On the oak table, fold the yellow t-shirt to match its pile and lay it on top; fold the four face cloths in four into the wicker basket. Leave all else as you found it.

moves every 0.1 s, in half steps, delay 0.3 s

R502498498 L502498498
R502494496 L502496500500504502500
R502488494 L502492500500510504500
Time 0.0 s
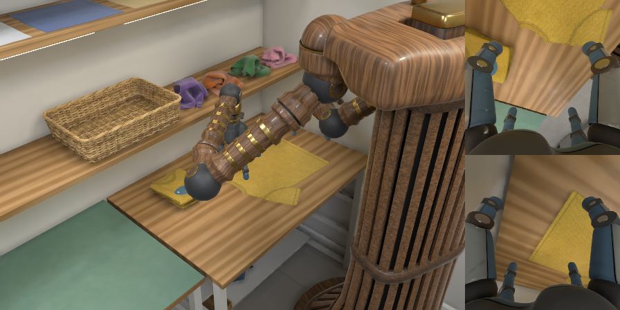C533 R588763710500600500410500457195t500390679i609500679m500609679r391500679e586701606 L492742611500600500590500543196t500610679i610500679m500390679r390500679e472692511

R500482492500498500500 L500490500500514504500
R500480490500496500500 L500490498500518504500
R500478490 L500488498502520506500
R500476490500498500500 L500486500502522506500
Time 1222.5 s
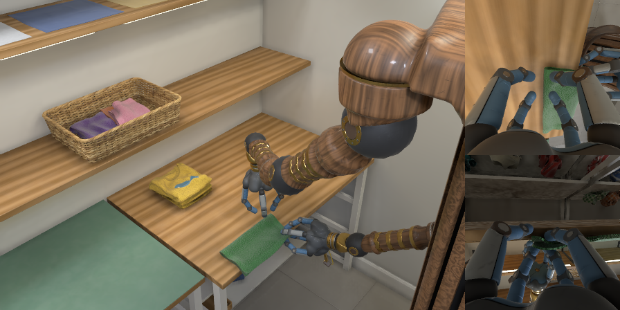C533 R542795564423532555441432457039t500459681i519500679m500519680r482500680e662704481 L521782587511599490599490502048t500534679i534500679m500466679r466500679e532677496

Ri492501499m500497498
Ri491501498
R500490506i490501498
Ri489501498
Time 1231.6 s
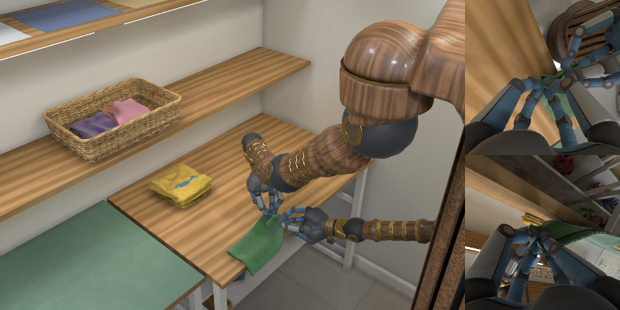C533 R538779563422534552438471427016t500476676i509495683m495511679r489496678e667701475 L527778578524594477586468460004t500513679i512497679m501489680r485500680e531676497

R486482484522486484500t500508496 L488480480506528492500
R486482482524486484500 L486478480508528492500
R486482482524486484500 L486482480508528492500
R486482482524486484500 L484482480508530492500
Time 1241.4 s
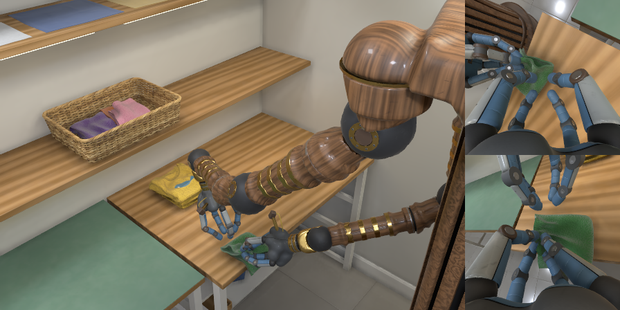C533 R504784532419550531557579521012t500478676i508499683m489509678r488495678e656708505 L485776549530591472413513452038t500529679i529500679m500471679r471500679e505677478

R512504490514492496500
R510504490512492496500
R510504492510494496500
R510504494510494496500
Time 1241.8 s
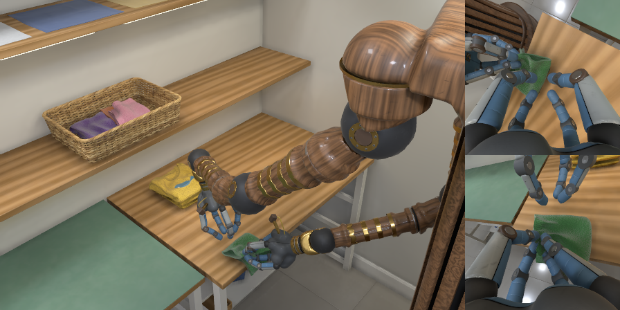C533 R506785530419550531559574533012t500478676i508499683m489509678r488495678e658708505 L485776549530591472413513452038t500529679i529500679m500471679r471500679e505677478

R508504494508494498500
hold
R502500498502500500500
hold
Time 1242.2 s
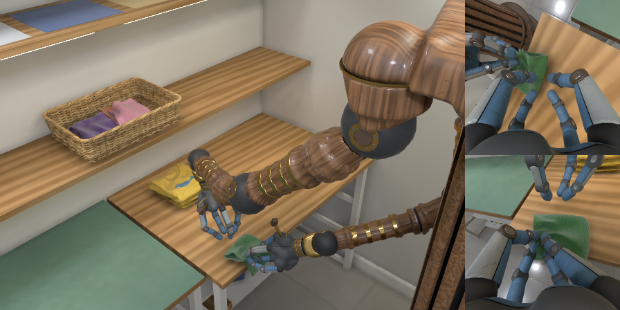C533 R508786528419550531559569542012t500478676i508499683m489509678r488495678e660708505 L485776549530591472413513452038t500529679i529500679m500471679r471500679e505677478

hold
L508500498502502500500t500497500i497500500m500503500r503500500
R500500496 L514502498t500491500i492500500m500508500r509500500
L518504496504504502500t500488500i488500500m500512500r512500500
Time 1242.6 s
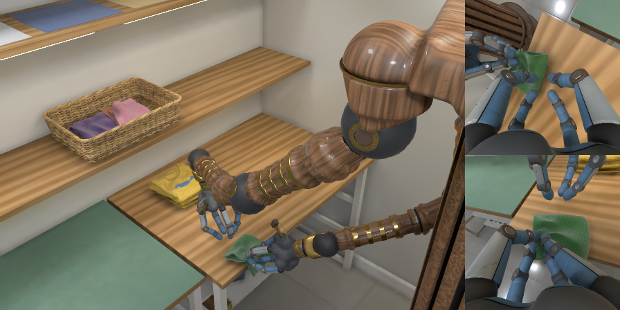C533 R508787528419550531559568543012t500478676i508499683m489509678r488495678e660708505 L485776549530591472413513452038t500529679i529500679m500471679r471500679e505677478

R502498496 L520504496506506502500t500491500i491500500m500509500r509500500
R502500494 L520506496504506502500t500492496i487500494m500513494r513500494
R500500494 L520510496504506502500t500498500i497500500m500502500r503500500
R500500496 L522510496506506502500t500496498i494500497m500506497r507500497
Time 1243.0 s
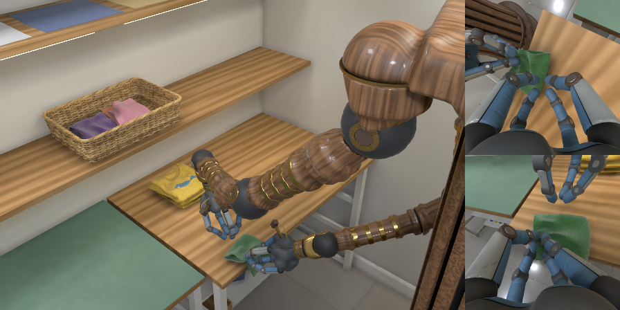C533 R508787528419550531559568543012t500478676i508499683m489509678r488495678e660708505 L488777549528592473412514455020t500519679i521500679m500479679r480500680e506680476

R500500496 L524512496506506500500t500488493i484500490m500516490r516500490
R500500494 L522514496504508500500t500501501i501500501m500499501r499500501e504506492
R500500494 L518514498504508502500t500501501i500500501m500500501r500500501
R500500494 L516516498504506500500t500503502i504500503m500496503r496500503
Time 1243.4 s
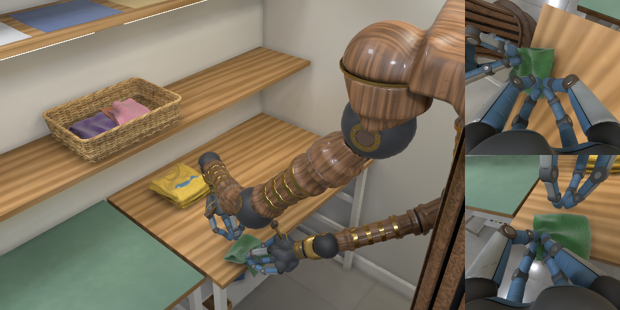C533 R508787527419550531559568543012t500478676i508499683m489509678r488495678e659708505 L492779548526593476410514460008t500514677i513500677m500487677r488500677e508684471

L516518498504506500500t500498499i498500499m500502499r503500499
R502500496 L514516498504506500500t500491495i488500493m500512493r512500492
R502500496 L514514498504506500500t500501501i501500501m500499501r498500501
L510512500504506502500t500501501i501500501m500499501r500500501
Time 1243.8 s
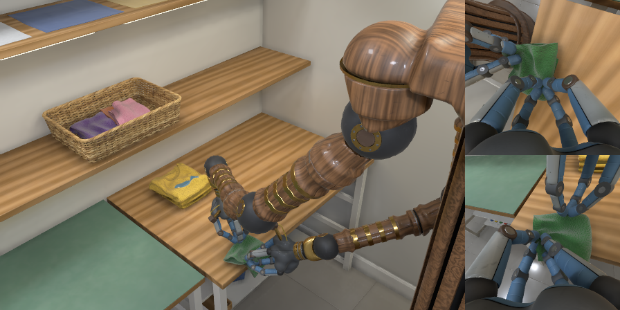C533 R507787526419550531559568543012t500478676i508499683m489509678r488495678e659708505 L496783548524594477408515465009t500514678i513500678m500486678r487500678e510686469

R500500498 L508510500t500498499i497500498m500503498r504500498
L506504498502502500500t500494497i492500495m500508495r509500495
Lt500496498i494500497m500506497r506500497
R502498498 Li496500498
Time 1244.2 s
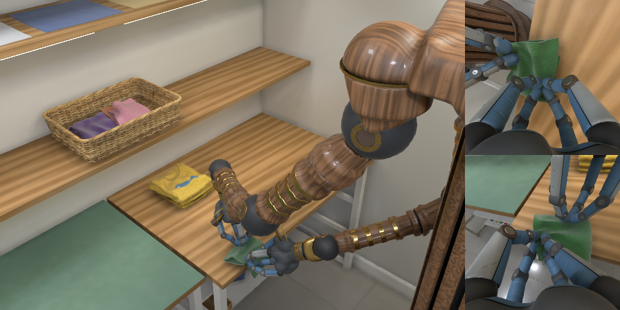C533 R507787525419550531559568543012t500478676i508499683m489509678r488495678e659708504 L498787548523595478406516470008t500514678i513500678m500486678r488500678e511687468

Lm499504498r504500498
Lt500498499m500503498r504500498
Lt500499499i498500499m500502499r503500499
L502500500r502500499
Lt500499500i499500500m500501500r501500499
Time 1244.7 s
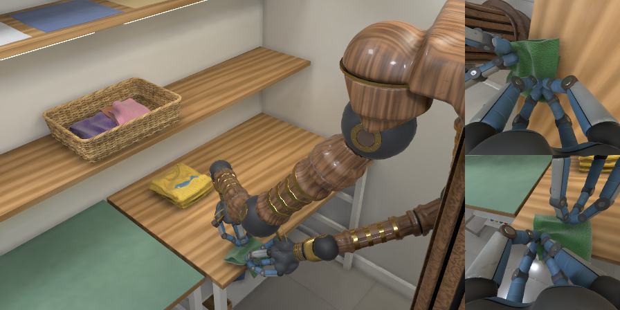C533 R507787525419550531559568543012t500478676i508499683m489509678r488495678e659708504 L498787548523595479406516471005t500512678i511500677m500488677r489500677e512688468

L502498500
Lm499502499r502500499
hold
Li499500500m500501500r501500500
Lt500500499i500499500
L502500498t500500499m500500501r500500501
L502502498t500500501
hold
Li501500500
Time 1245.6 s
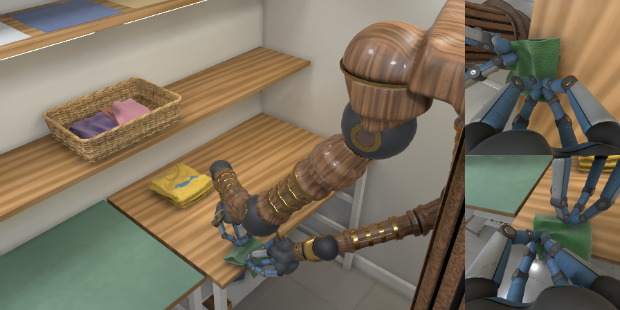C533 R507787525419550531559568543012t500478676i508499683m489509678r488495678e659708504 L499787548523595479406516471007t500513678i512500678m500487678r489500678e512688468

L500502498t500499500i500500501
hold
hold
L502500500i499500500
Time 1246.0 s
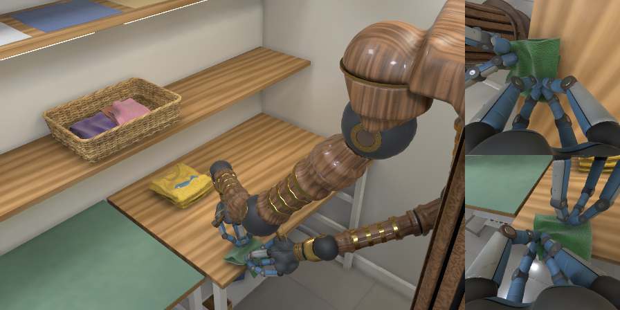C533 R507787525419550531559568543012t500478676i508499683m489509678r488495678e659708504 L499788548523595479406516471008t500513679i513500678m500486679r489500678e512688468

hold
Lm500502499
Ri469501482m505479486r522504487
Rt500501498i481501489m505489491r512504491
Rt500490501i509501497m505512498r490504498
Rt500481503i531501497m506530501r473504500
Rt500480504i536500495m512534502r469505502
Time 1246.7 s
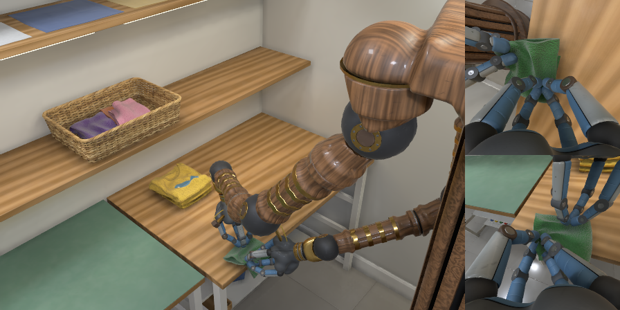C533 R507787525419550531559568543012t500478676i508499683m488509678r488495678e659708505 L499788548523595479406516470007t500513679i513500679m501486679r489500678e512687469

Rt500488502i535500496m511530502
Rt500496501i516500499m506513501r489501501
Ri504500500r498500500
Ri499500501m500500501
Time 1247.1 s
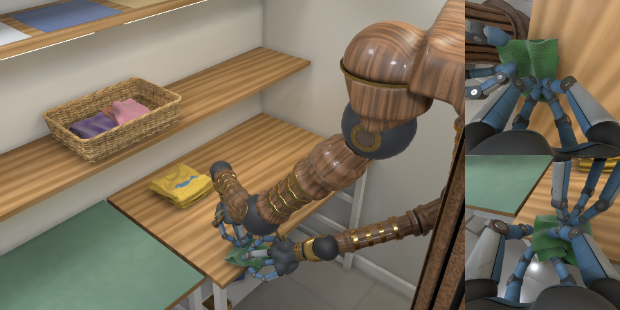C533 R507787525419550531559568543058t500459679i534500679m497537678r463499678e659708505 L499788548523595479406516470007t500513679i513500679m500486679r489500678e512687469

Ri498500501
hold
hold
R500498498m500500501
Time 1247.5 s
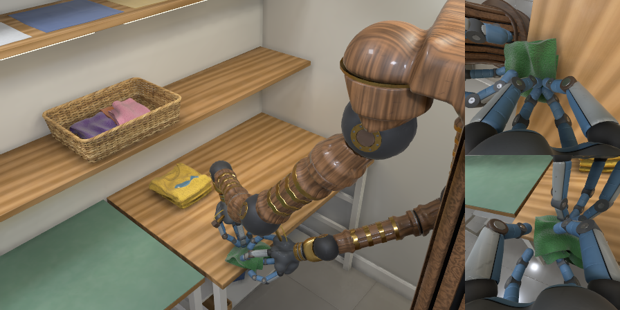C533 R507787525419550531559568543067t500457679i543500679m500544679r457500679e659708505 L499788548523595479406516470007t500513679i513500679m500486679r489500678e512687469

hold
R502496498
Rm500499500
hold
R500498498
R500496498m500500499
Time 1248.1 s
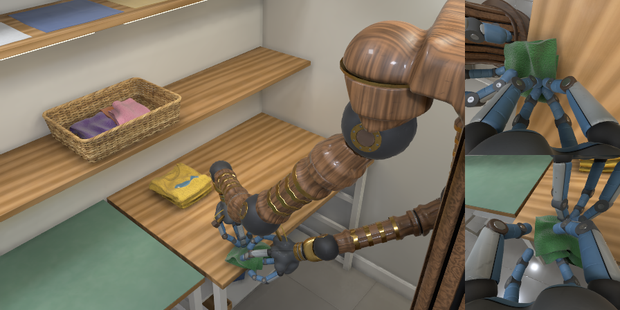C533 R507787525419550531559568543067t500457679i543500679m500543680r457500679e659708504 L499788548523595479406516470007t500513679i513500679m500486679r489500678e512687469

hold
R502498498
R510498494496502502500
R520498488494504504500
R524498486494504504500
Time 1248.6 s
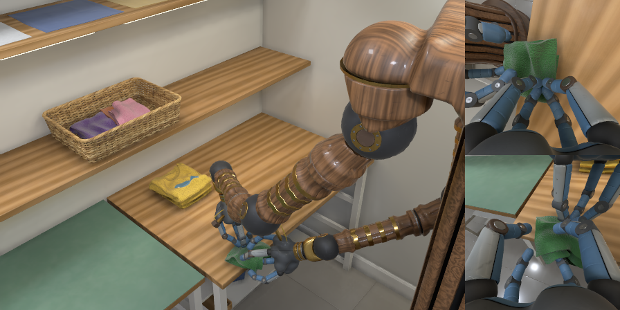C533 R507787525419550531559568543066t500457679i543500679m500543679r457500679e659708505 L499788548523595479406516470007t500513679i513500679m500486679r489500678e512687469

R526498484492506504500
R528500484490506506500e522496482
R528500484488508506500
R526500484488508508500
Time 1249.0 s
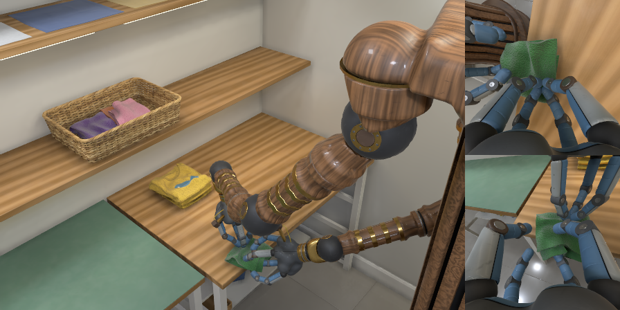C533 R511786523419550531558571539066t500457679i543500679m500543679r457500679e662708503 L499788548523595479406516470007t500513679i513500679m500486679r489500678e512687469

R524500486488508508500
R522502488484510508500
R520504490482512510500
R518504492482514510500
